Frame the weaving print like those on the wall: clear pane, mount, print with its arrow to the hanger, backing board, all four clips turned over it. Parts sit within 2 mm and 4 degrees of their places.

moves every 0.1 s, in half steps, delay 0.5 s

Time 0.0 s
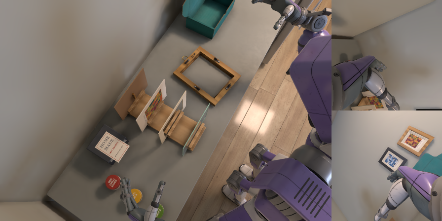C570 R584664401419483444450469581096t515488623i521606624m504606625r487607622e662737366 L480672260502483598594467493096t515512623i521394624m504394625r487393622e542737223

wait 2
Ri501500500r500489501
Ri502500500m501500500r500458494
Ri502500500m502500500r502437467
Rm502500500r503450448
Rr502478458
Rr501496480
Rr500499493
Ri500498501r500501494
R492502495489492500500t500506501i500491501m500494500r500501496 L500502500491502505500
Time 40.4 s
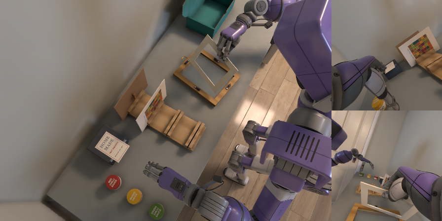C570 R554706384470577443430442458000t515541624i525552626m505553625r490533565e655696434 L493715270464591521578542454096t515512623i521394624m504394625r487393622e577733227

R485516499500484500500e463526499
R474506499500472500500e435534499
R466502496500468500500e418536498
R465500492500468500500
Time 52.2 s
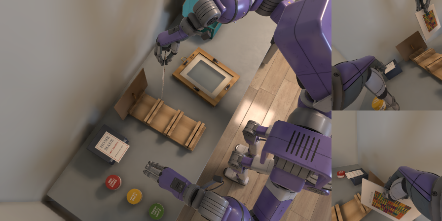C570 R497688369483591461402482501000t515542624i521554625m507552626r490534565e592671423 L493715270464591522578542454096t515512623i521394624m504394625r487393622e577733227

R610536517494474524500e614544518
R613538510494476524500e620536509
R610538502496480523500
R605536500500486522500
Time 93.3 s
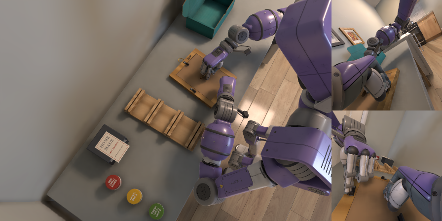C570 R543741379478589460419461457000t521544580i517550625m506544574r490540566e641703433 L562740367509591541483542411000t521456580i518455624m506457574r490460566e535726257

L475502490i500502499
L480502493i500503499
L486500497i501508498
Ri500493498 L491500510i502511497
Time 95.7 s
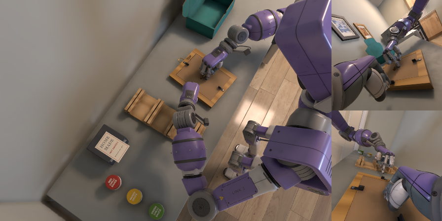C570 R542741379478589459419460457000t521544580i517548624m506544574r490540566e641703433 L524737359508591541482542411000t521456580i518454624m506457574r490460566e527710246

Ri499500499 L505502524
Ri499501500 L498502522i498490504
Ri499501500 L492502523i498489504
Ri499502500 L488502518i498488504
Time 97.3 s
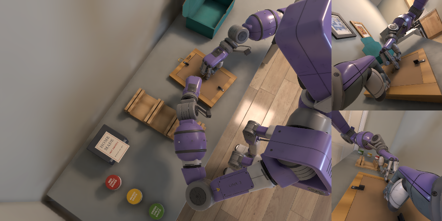C570 R543741379478589460419461457000t521544580i517549625m506544574r490540566e641703433 L528739367508591541482542411000t521456581i517451625m506457574r490460566e526714254

hold
R502536499 L496496501
R500520500501500497500i498504500 L497474499
R496502501500500500500 L499450492
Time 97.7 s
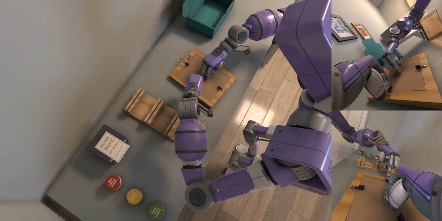C570 R543741379478589459419461457000t521544580i517550625m506544574r490540566e641703433 L528734366508591541482542411000t521456580i516447626m506457574r490460566e525712253

R499476503i498504500 L504428477
R505448502i498505501 L509416462e490452468
R524424506i499502500 L513412452
R540418510i500499500 L513418452
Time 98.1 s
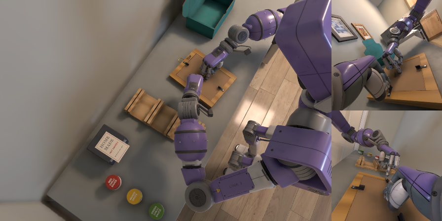C570 R543741379479589459419461457000t521544580i517550625m506544574r490540566e641703433 L528733366508591541482542411000t521456580i517452625m506457574r490460566e525712253

R548414513i500499500 L510430460
R547416512 L507446469
R540430508i500499500 L504470483
R531446507
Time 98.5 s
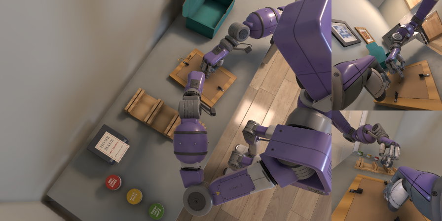C570 R543736380478589459419460457000t521544580i517550625m506544574r490540566e642701434 L529720362508591541483542411000t521456580i517452625m506457574r490460566e523705250

R517472504
R505490502
L500502500
hold
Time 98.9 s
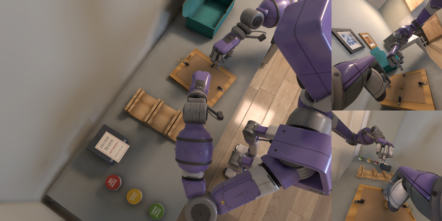C570 R552719382478589460419461457000t521544580i517548625m506544574r490540566e651691436 L531705354508591541483542411000t521456580i517452625m506457574r490460566e523697243

R500500500
hold
R502500499 L500500500
R502498499 L502500499
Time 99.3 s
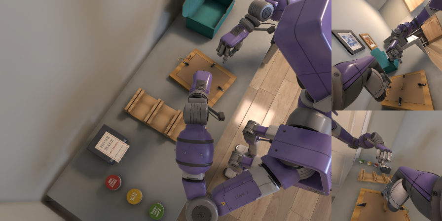C570 R556711383478589460419461457000t521544580i517547624m506544574r490540566e655687436 L532704353508591541482542411000t521456580i517452625m506457574r490460566e523696243

hold
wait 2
Lt500500502i499497501
Lt499501515i499483504m500499511r500501505
Lt497517537i500463504m499489532r499498526
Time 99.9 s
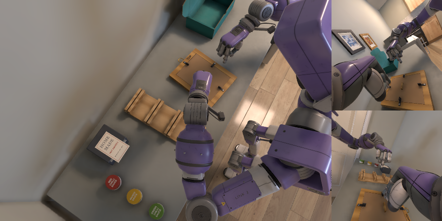C570 R556711383479589459419461457000t521544580i517547624m506544574r490540566e655687436 L532704353508591541482542411000t521456580i517452625m506457574r490460566e523696243

Lt495545540i501453499m498460546r498472551
Lt496550526i504466497m498441537r498443548
Lt497537507i502481497m499450517r499443527
Lt499518498i503487496r499460504
Lt500508498m500491499r500483498
Lt500504499r500492499
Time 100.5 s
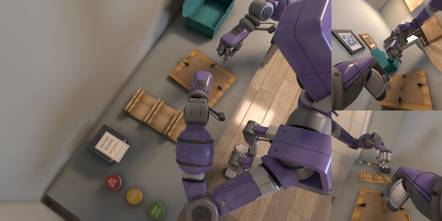C570 R556711383479589460419461457000t521544580i517547624m506544574r490540566e655687436 L532704353508591541483542411000t520458598i516434629m506456589r490462575e523696243

Rt500500501i500502501 Li501498500
Rt499499513i499514504m500500508r500499503
Rt497486535i500529505m499509529r500497518
Rt495459542i501547501m498535546r498519546
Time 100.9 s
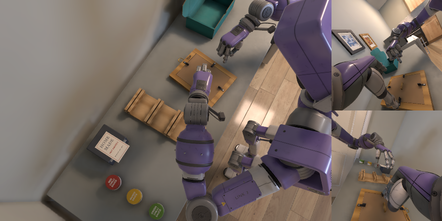C570 R556711383479589460419461457000t521544580i517547624m506544574r490540566e655687436 L532704353508591541482542411095t515508624i519399626m504397626r488402623e523696243

Rt495447528i504544497m498559540r497552551
Rt498461509i504530495m499545521r498566533
Rt499481498m500527503
Rt500493498m500512499r500519498
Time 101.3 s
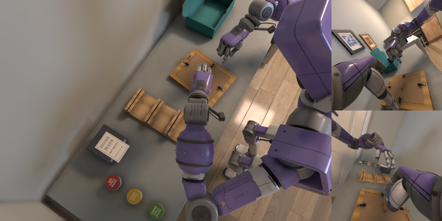C570 R556711383479589459419461457000t521544584i517551626m506543576r490540567e655687436 L532704353508591541482542411096t515512623i521394624m504394625r488393622e523696243

Rr500507498
hold
Rr500503500
hold
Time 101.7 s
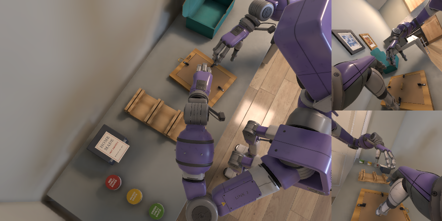C570 R556711383479589459419461457087t515495625i520600626m504594626r487584623e655687436 L532704353508591541482542411096t515512623i521394624m504394625r488393622e523696243

hold
hold
hold
hold
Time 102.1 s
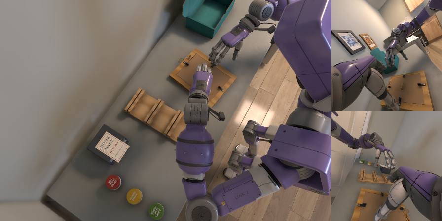C570 R556711383479589459419461457096t515488623i521604625m504606625r487606621e655687436 L532704353508591541482542411096t515512623i521394624m504394625r488393622e523696243

hold
hold
hold
hold
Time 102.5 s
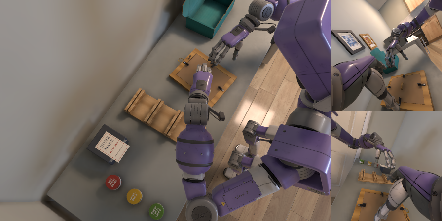C570 R556711383479589459419461457096t515488623i521604625m504606625r487607622e655687436 L532704353508591541483542411096t515512623i521394624m504394625r488393622e523696243

hold
hold
hold
hold
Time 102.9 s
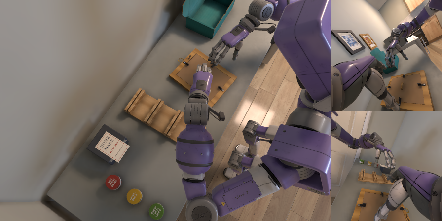C570 R556711383479589459419461457096t515488623i521604625m504606625r487607622e655687436 L532704353508591541483542411096t515512623i521394624m504394625r488393622e523696243

done
